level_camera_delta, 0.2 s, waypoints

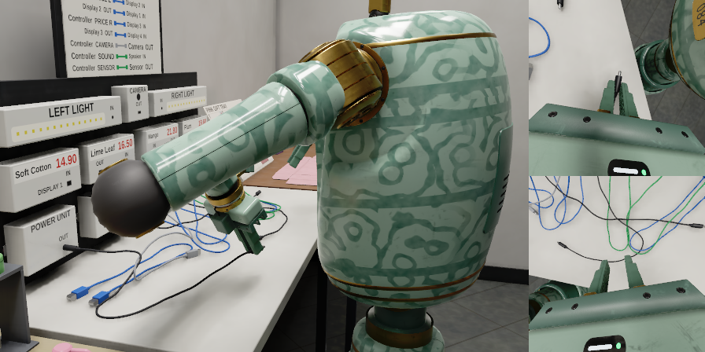R 80 267 1384, -52 85 -4, -9 -1 100, 28. L -21 352 953, 35 87 36, 73 -1 -68, 10. Base. Camera 425, 0 22 98, 100 0 0

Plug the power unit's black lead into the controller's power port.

R500500500 L476480511500482500490 B500500500
